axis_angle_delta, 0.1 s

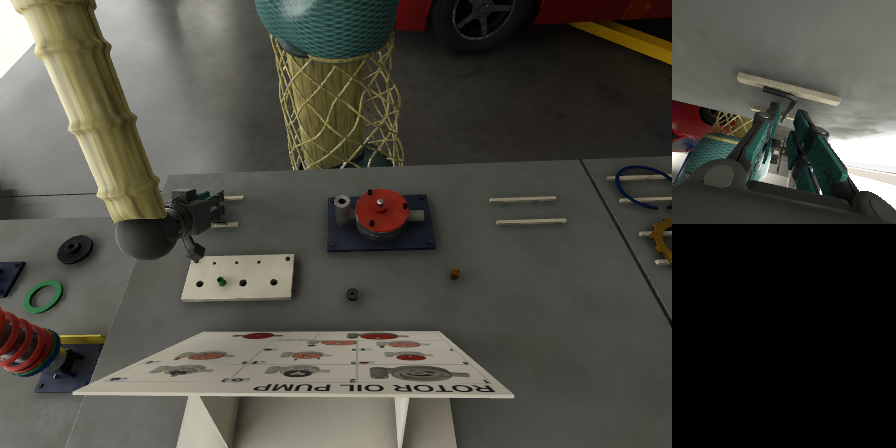R 514 -546 38, -67 37 -64, -49 -87 1, 20. Base. Camera 1091 -475 632, -55 20 -81, 42 91 -6

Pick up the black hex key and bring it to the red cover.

position: -0.1 0.0 -0.4; rotation: -0.04 -0.93 -0.36 0.1
base: 0.0 0.0 0.0
